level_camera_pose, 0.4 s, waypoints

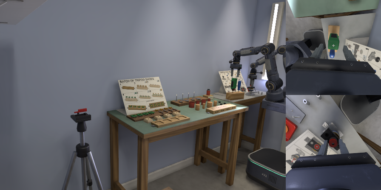R 1262 430 2429, 0 100 0, -8 0 -100, 36. L 959 295 2205, 0 100 0, -41 0 91, 67. Base. Camera 548, 0 23 97, 100 -2 0
R815608857500600500492500400036 L740574801500600500459500591067 B500500500

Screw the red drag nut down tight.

R815608857500600500552500415036
